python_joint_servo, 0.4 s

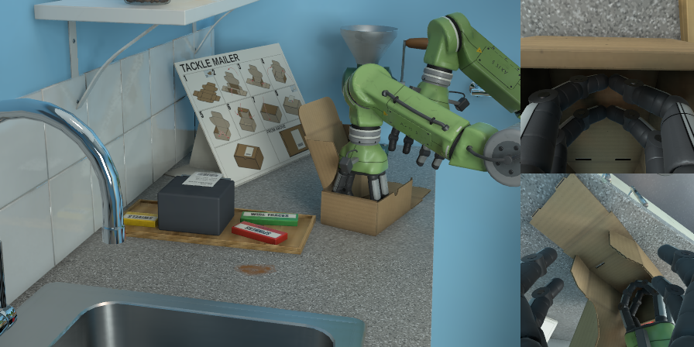R joints -12 -39 83 84 124 153 0, 419 -88 105, 18 18 -97, -68 73 1, 101, tips 19 -58 147, 18 59 147, -18 57 147, -18 -58 147. L joints -17 -15 74 51 126 139 -46, 484 75 14, 1 0 -100, 99 -16 1, 0, tips 18 8 143, 18 -6 143, -18 -7 143, -18 6 143. Torso joints 741. Base. Camera 120 1424 532, 37 -88 -30, -92 -40 1
right.servo_j([-0.218, -0.685, 1.450, 1.461, 2.166, 2.677, -0.004])
right.gripper.move(0.101)
right.move_thumb(0.019, -0.058, 0.147)
right.move_index(0.018, 0.059, 0.147)
right.move_middle(-0.018, 0.057, 0.147)
right.move_ring(-0.018, -0.058, 0.147)
left.servo_j([-0.295, -0.266, 1.289, 0.884, 2.207, 2.431, -0.801])
left.gripper.move(0.000)
left.move_thumb(0.018, 0.008, 0.143)
left.move_index(0.018, -0.006, 0.143)
left.move_middle(-0.018, -0.007, 0.143)
left.move_ring(-0.018, 0.006, 0.143)
torso.move(0.741)
base.move(0.000, 0.000, 0.000)

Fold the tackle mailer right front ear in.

right.servo_j([-0.262, -0.761, 1.433, 1.565, 2.168, 2.634, 0.358])
right.gripper.move(0.090)
right.move_thumb(0.019, -0.055, 0.147)
right.move_index(0.018, 0.051, 0.147)
right.move_middle(-0.018, 0.050, 0.147)
right.move_ring(-0.018, -0.050, 0.147)
left.servo_j([-0.291, -0.260, 1.269, 0.878, 2.219, 2.424, -0.796])
left.gripper.move(0.023)
left.move_thumb(0.018, 0.021, 0.149)
left.move_index(0.018, -0.019, 0.147)
left.move_middle(-0.018, -0.018, 0.147)
left.move_ring(-0.018, 0.018, 0.148)
